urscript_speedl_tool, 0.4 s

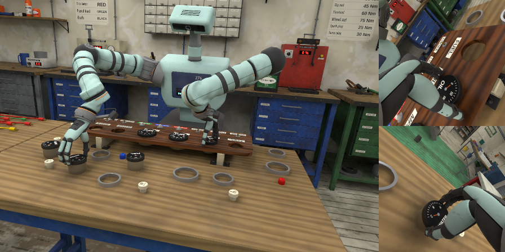R -323 345 702, 0 100 0, -45 0 -89, 51, tips 13 9 105, 20 73 105, 5 72 105. L 92 321 860, 1 100 0, -53 0 -85, 76, tips 13 5 105, 21 -84 106, 6 -84 105. Base. Camera 390, 2 30 95, 100 -6 0

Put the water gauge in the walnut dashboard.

speedl(in_tool([-0.003, -0.015, -0.061, 0.01, 0.00, 0.06]), a=5) # right
rq_move(143) # right
set_thumb([-0.003, -0.001, 0.002]) # right
set_index([-0.002, -0.012, -0.001]) # right
set_middle([0.000, -0.009, -0.004]) # right
speedl(in_tool([-0.007, 0.010, -0.046, 0.01, 0.00, -0.11]), a=5) # left
rq_move(17) # left
set_thumb([0.000, 0.000, 0.000]) # left
set_index([-0.002, 0.004, 0.000]) # left
set_middle([0.000, 0.014, 0.003]) # left
set_base([0.000, 0.000, 0.000])
